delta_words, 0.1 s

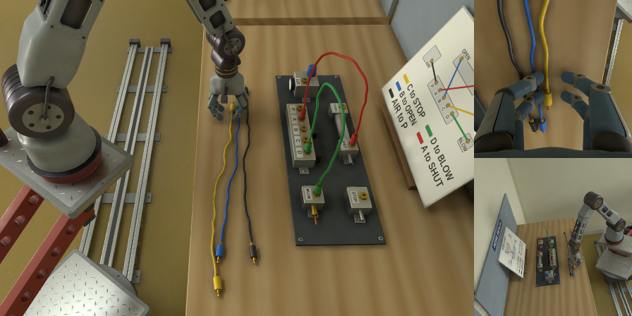R -24 807 814, 1 100 0, -100 1 5, 26, tips 19 -21 147, 18 21 147, -18 21 146, -18 -22 147. Base. Camera 828, 0 78 62, 100 0 0

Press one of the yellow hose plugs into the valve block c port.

R left 6 down 7 tipaway 0 open 1t500500500i500501500m500501500r500501500 B500500500
